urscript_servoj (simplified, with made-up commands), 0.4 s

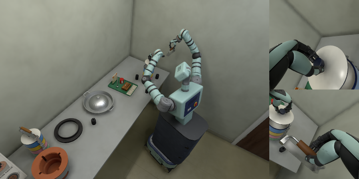R joints 119 78 -48 82 149 -142 81, 512 -302 446, -13 -2 -99, 98 17 -13, 15, tips 12 25 104, 18 52 105, 3 52 106. L joints 107 12 -34 71 78 -121 87, 606 -104 316, 13 -6 -99, -96 25 -14, 20, tips 13 -23 105, 18 -56 106, 4 -55 105. Torso joints 151. Base. Camera -305 1039 1312, 49 -51 -71, -66 -75 8
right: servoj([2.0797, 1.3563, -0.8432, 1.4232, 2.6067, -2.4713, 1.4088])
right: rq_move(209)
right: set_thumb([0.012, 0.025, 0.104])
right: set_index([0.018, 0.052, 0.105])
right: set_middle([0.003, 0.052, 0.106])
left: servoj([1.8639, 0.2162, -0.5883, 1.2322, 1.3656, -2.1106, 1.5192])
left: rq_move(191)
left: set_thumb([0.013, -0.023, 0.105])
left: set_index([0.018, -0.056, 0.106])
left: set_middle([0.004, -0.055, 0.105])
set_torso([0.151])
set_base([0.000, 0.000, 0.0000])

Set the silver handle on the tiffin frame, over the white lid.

right: servoj([2.0802, 1.3557, -0.8435, 1.4220, 2.6068, -2.4718, 1.4090])
right: rq_move(253)
right: set_thumb([0.013, 0.039, 0.100])
right: set_index([0.017, 0.043, 0.102])
right: set_middle([0.004, 0.046, 0.103])
left: servoj([1.8315, 0.2116, -0.6107, 1.2396, 1.3467, -2.1024, 1.5079])
left: rq_move(237)
left: set_thumb([0.016, -0.039, 0.101])
left: set_index([0.017, -0.045, 0.103])
left: set_middle([0.004, -0.051, 0.104])
set_base([0.000, 0.000, -0.0004])
